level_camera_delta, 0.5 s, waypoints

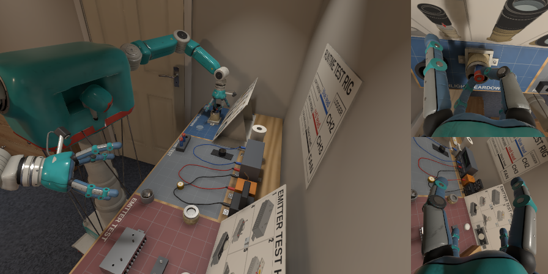R -204 353 337, 87 34 35, 41 -12 -90, 126, tips 0 -73 123, 72 0 123, 0 72 123, -72 0 123. L 106 567 1113, -1 100 0, 51 0 -86, 13, tips 0 12 122, 84 0 118, 0 -14 122, -84 0 118. Base. Camera 664, 3 58 82, 100 -5 0

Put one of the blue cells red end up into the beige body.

R500500500 L499510501500500500505t500503500i501500500m500497500r499500500 B500500500
